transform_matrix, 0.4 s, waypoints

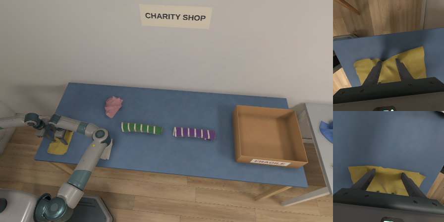R 579 23 835, -1 12 -99, -100 -4 0, 95. L 574 124 836, 0 -12 -99, 100 3 0, 52. Base. Camera 3 -807 2245, 53 7 -85, 10 -99 -2
right matrix: 0.036 -0.999 -0.006 0.579 -0.992 -0.036 0.120 0.023 -0.120 0.002 -0.993 0.835; gripper: 0.095
left matrix: -0.030 1.000 0.001 0.574 0.993 0.029 -0.118 0.124 -0.118 -0.003 -0.993 0.836; gripper: 0.052
base: 0.000 0.000 0.000

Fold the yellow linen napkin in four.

right matrix: 0.028 -1.000 -0.007 0.579 -0.992 -0.028 0.122 0.023 -0.122 0.004 -0.992 0.833; gripper: 0.096
left matrix: -0.031 0.999 0.006 0.575 0.992 0.032 -0.125 0.124 -0.125 0.002 -0.992 0.833; gripper: 0.049
